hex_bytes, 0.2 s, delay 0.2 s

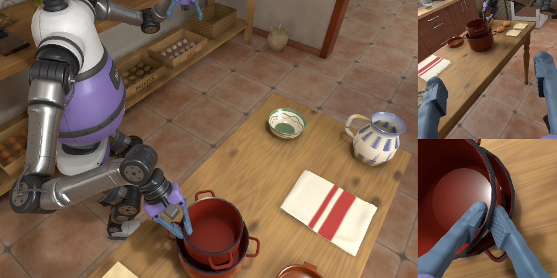R -61 690 332, 43 84 -33, -88 32 -35, 3. L -89 491 1072, 2 21 -98, -100 -5 -3, 100. Camera 868, 0 73 68, 100 0 0

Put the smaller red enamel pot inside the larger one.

7AC8368A6800800800FED800800800800800800000
